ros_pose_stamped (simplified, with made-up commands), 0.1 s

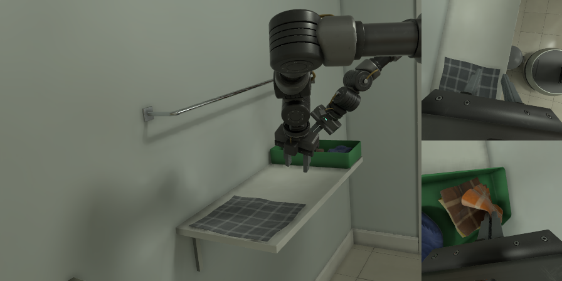R 707 -317 914, 74 4 -68, 68 1 74, 3. L 550 150 955, 24 -42 -88, -97 -1 -26, 44. Base. Camera 41 1253 1339, 57 -79 -23, -82 -56 -12
right_pose: {position: {x: 0.7074, y: -0.3165, z: 0.9140}, orientation: {x: 0.640, y: 0.655, z: 0.296, w: 0.273}}
right_gripper: {position: 0.0027}
left_pose: {position: {x: 0.5501, y: 0.1500, z: 0.9554}, orientation: {x: 0.667, y: -0.702, z: 0.241, w: 0.061}}
left_gripper: {position: 0.0441}
base: {forward: 0.0000, left: 0.0000, turn_left: 0.000}

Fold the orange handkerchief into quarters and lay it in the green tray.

right_pose: {position: {x: 0.6971, y: -0.3166, z: 0.9020}, orientation: {x: 0.646, y: 0.657, z: 0.283, w: 0.266}}
right_gripper: {position: 0.0058}
left_pose: {position: {x: 0.5502, y: 0.1499, z: 0.9553}, orientation: {x: 0.667, y: -0.702, z: 0.241, w: 0.061}}
